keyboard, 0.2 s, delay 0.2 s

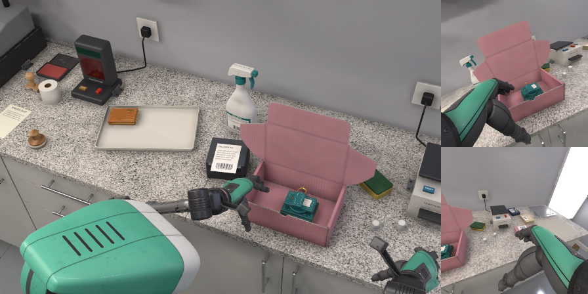R 342 1055 647, -17 84 52, 89 -10 45, 96, tips 15 -12 123, 21 106 124, 4 106 125, -13 107 122, -28 104 102. L 42 1137 879, 41 91 7, -41 25 -88, 96, tips 15 12 123, 21 -104 125, 4 -106 125, -12 -107 122, -28 -103 103. Base. Camera 1295, -3 72 70, 100 5 0

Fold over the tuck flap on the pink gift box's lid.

R> d21 r13 w7 e3 l3
